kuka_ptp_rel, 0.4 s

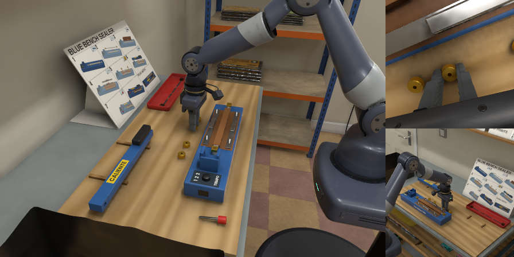R joints 5 46 76 0 58 0, 571 -43 891, 0 0 -100, 9 100 0, 22. Torso joints 488. Base. Camera 381 759 1408, 20 -82 -54, -97 -25 2

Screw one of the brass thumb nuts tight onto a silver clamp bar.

PTP_REL {A1 -0.04, A2 -2.50, A3 -1.23, A4 -0.07, A5 3.82, A6 -17.20}
GRIP(12.2)
